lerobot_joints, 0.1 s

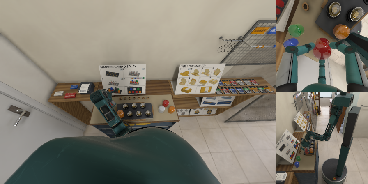R joints -65 19 111 -19 -93 -158, 295 376 154, 1 1 -100, -82 -58 -1, 48, tips 0 -31 152, 28 16 152, -29 17 152. Torso joints 797. Base. Head 25 55. Camera 95 31 801, 51 24 -82, 43 -90 0
{"j1.pos": -64.9, "j2.pos": 19.3, "j3.pos": 111.2, "j4.pos": -18.7, "j5.pos": -93.5, "j6.pos": -157.7, "grip.pos": 33, "thumb_x.pos": 0.0, "thumb_y.pos": -31.3, "thumb_z.pos": 151.7, "index_x.pos": 28.3, "index_y.pos": 16.3, "index_z.pos": 152.3, "middle_x.pos": -28.9, "middle_y.pos": 16.7, "middle_z.pos": 152.1, "t1.pos": 797.4, "forward.pos": 0.0, "left.pos": 0.0, "turn_left.pos": 0.0, "pan.pos": 25.5, "tilt.pos": 55.3}

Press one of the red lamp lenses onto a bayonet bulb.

{"j1.pos": -59.3, "j2.pos": 14.4, "j3.pos": 120.0, "j4.pos": -15.5, "j5.pos": -96.6, "j6.pos": -162.7, "grip.pos": 23, "thumb_x.pos": 0.0, "thumb_y.pos": -1.4, "thumb_z.pos": 137.1, "index_x.pos": -10.4, "index_y.pos": -5.5, "index_z.pos": 126.9, "middle_x.pos": 8.2, "middle_y.pos": -4.8, "middle_z.pos": 128.5, "t1.pos": 797.4, "forward.pos": 0.0, "left.pos": 0.0, "turn_left.pos": 0.0, "pan.pos": 25.4, "tilt.pos": 55.3}
